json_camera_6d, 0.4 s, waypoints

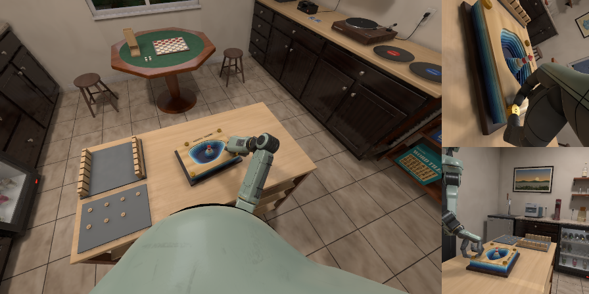R 81 30 886, 9 27 96, -93 -31 18, 8, tips 22 35 129, 25 71 132, 8 53 77, -14 50 68. Base. Camera 796, 0 -59 -80
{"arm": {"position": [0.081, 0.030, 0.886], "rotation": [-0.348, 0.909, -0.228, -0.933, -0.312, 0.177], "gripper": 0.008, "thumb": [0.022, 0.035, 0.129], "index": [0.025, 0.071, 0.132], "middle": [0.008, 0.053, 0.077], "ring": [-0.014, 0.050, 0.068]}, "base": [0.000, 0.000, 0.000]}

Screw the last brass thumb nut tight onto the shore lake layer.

{"arm": {"position": [0.081, 0.033, 0.888], "rotation": [-0.439, 0.872, -0.216, -0.890, -0.390, 0.236], "gripper": 0.000, "thumb": [0.026, 0.058, 0.117], "index": [0.029, 0.048, 0.116], "middle": [0.008, 0.053, 0.077], "ring": [-0.014, 0.052, 0.067]}, "base": [0.000, 0.000, 0.000]}
